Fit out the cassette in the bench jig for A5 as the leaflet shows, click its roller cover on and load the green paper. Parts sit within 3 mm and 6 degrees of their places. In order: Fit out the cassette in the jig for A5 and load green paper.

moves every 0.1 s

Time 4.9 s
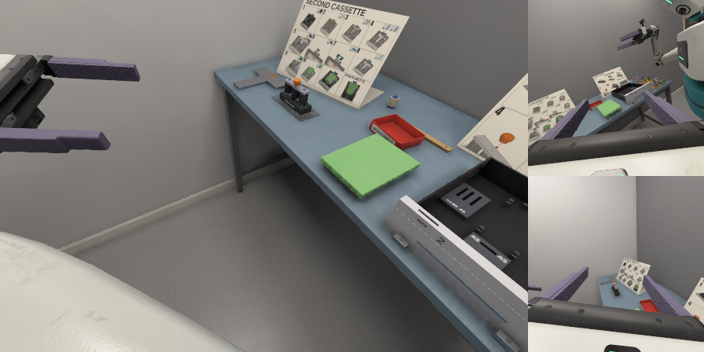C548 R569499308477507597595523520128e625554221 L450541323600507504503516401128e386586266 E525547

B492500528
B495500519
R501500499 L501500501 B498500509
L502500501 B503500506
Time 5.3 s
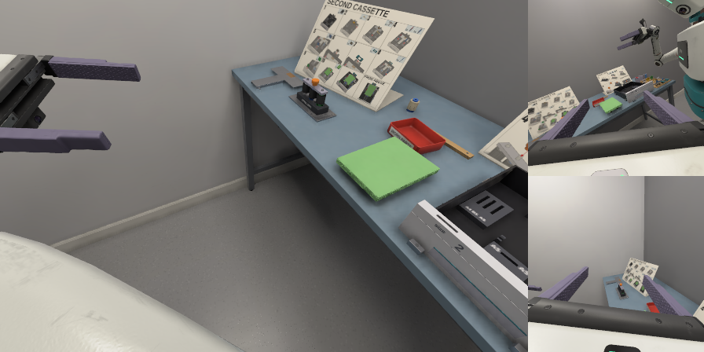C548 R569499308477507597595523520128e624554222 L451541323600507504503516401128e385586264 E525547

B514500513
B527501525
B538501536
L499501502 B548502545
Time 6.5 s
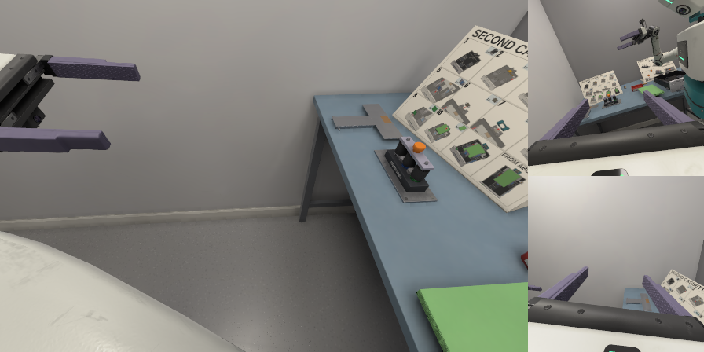C548 R569499308477507597595524521128e623554218 L450541323600507504503515401128e384586263 E525547

B524501524
R499499497 L500499498 B512500512
R501499497 L501499498 B503500501
R501499497 B499500491
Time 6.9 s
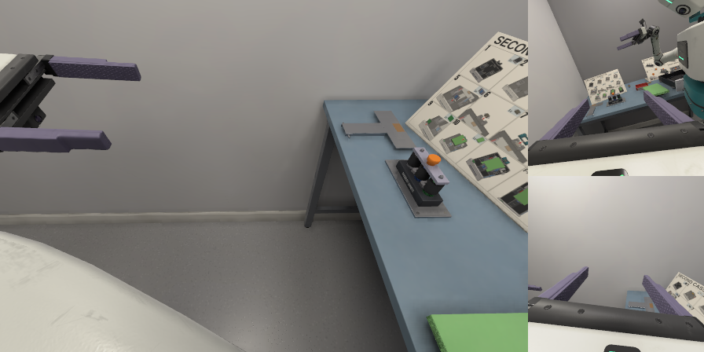C548 R569499308477507597595523521128e624554222 L451541323600507504503516401128e385586264 E525547

L500500500 B499500482
B500500473
B501500465
L501500500 B501500457
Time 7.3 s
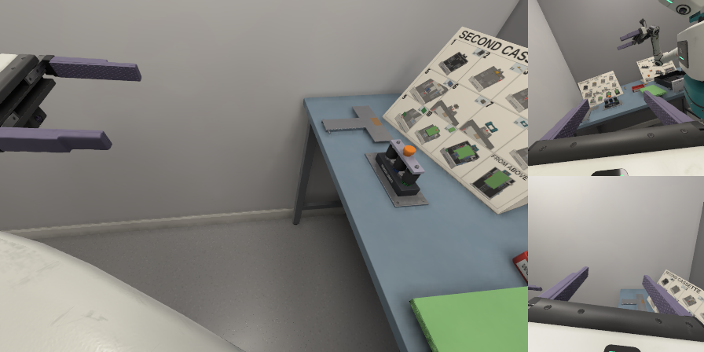C548 R569499308477507597595523520128e624554224 L451541323600507504503515401128e384586263 E525547

R501500499 B501500450
B500500443
B500500437
L500500500 B500500432
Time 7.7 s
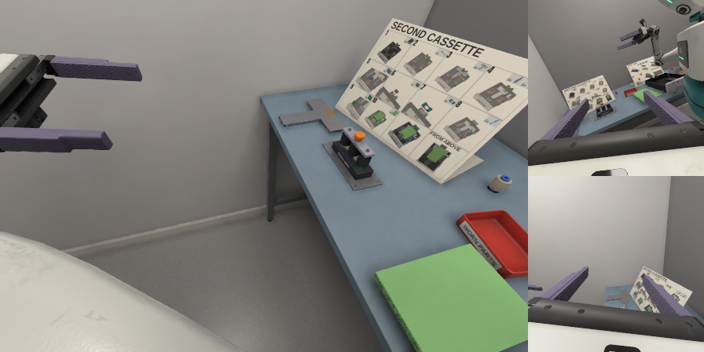C548 R569499307477507597595523521128e624554225 L451541323600507504503516401128e384586262 E525547

B500500428
B500500424
B500500421
L501500500500500500500 B500500420
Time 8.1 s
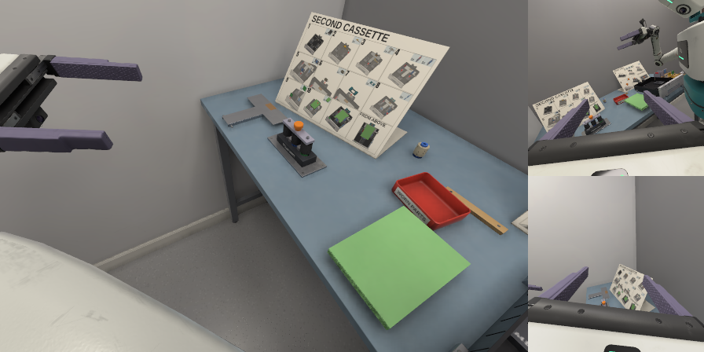C548 R569499307477507597595523521128e624554225 L451541324600507504503515401128e383586261 E525547

B500500419
B500500419
B500500421
B500500424
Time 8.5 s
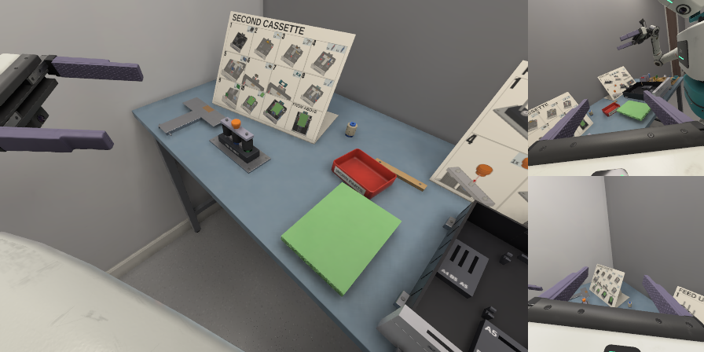C548 R569499307477507597595523521128e624554225 L451541324600507504503515401128e383586262 E525547

R500500500 B500500427
L499500500 B500500430
B500500435
B500500441
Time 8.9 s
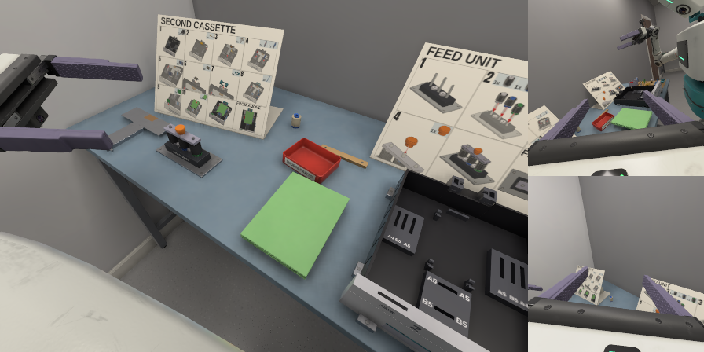C548 R569499307477507597595523521128e624554224 L451541324600507504503515401128e384586262 E525547

B500500448
B500500455
R499500501 B500500463
L499500500 B500500472
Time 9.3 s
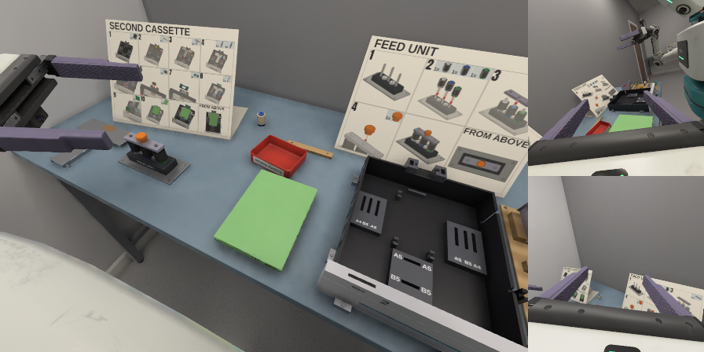C548 R569499307477507597595523521128e624554223 L451541324600507504503515401128e384586264 E525547

B500500480
B500500488
L499500499
hold
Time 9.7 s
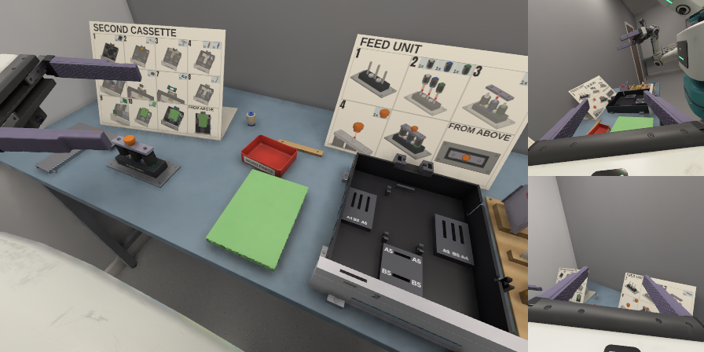C548 R569499307477507597595523521128e624554221 L451541323600507504503515401128e385586265 E525547

hold
hold
E499500
E486504
E459512
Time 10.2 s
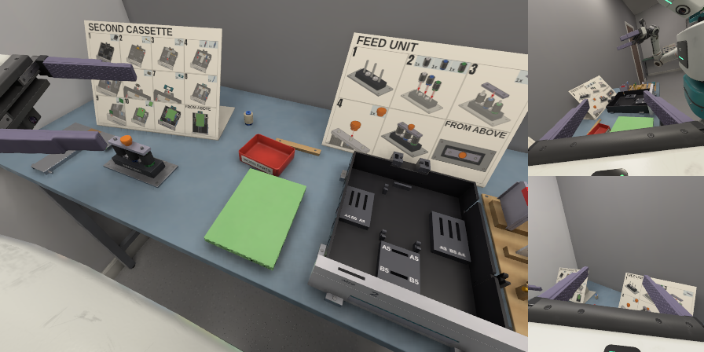C548 R567498310474507596594523523128e625554225 L448541322600507507506515401128e384586261 E523548

E427521
E405528
E401528
E419523
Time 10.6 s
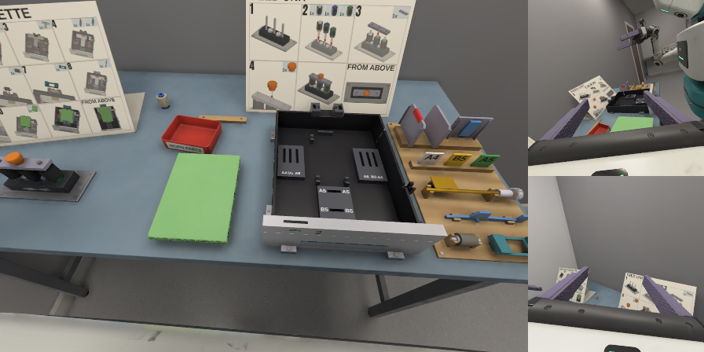C555 R532496331440507580579523557128e618552275 L418539297590507544543515411128e381584217 E501554

hold
hold
hold
hold
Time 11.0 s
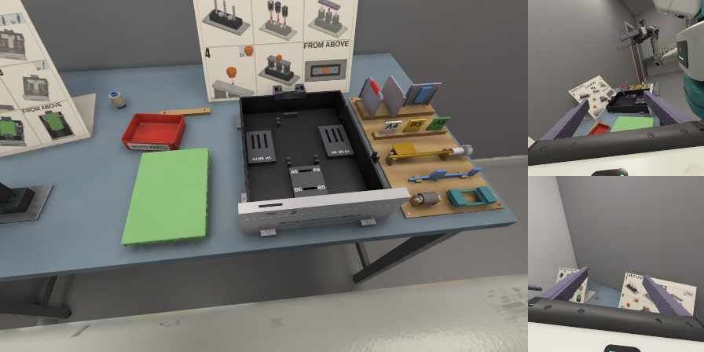C557 R520496335431507572571523566128e612551289 L411538288584507554553515417128e384583203 E494556

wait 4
R501502502500500499500
R503506507499501497500
R507512513498501493500
R510518517498501490500e503500497
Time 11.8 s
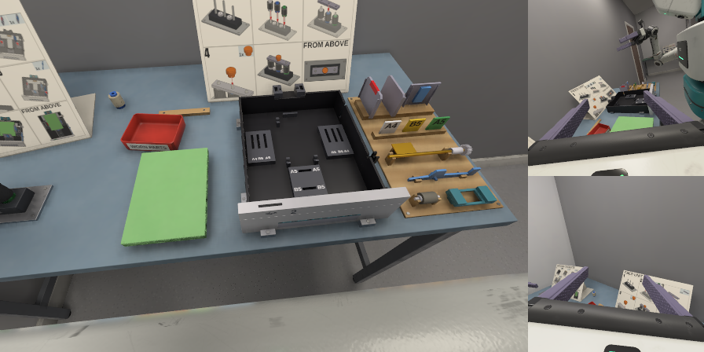C557 R522499338432512572573520565128e613551289 L411538288584507554553515417128e384583203 E494556

R514524521498501488500e502501496
R517530525496501485500e504501496
R521535526495500482500e506499495
R525542526495498480500e505500494
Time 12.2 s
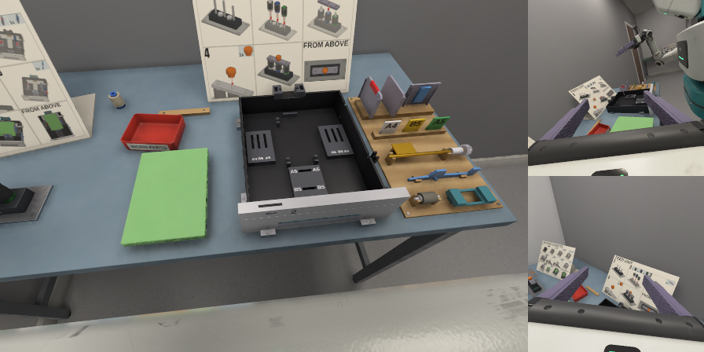C557 R529512348437530571576507564128e614551287 L411538288584507554553515417128e384583203 E494556

R529547525494497479500e506500493
R533551522492494479500e506500493
R536553517492492478500e507499492
R538555512491489479500e508498491
